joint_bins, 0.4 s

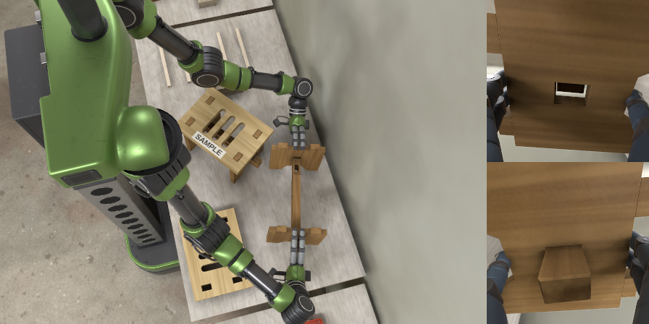R joints 54 12 69 42 -110 -122, 416 -374 134, 31 95 0, -1 0 100, 124, tips 0 -73 146, 12 69 147, -12 69 147. L joints -12 25 46 53 -83 -109, 506 -99 123, -31 -95 5, -1 -5 -100, 125, tips 0 74 145, 12 -68 147, -12 -68 147. Torso joints 712. Base. Camera 170 -599 1535, 10 34 -93, 97 -26 1

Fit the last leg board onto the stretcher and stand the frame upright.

128 128 128 128 128 128 221 128 128 128 128 128 128 128 128 128 123 128 129 128 130 131 223 128 128 128 128 128 128 128 128 128 128 128 128 128
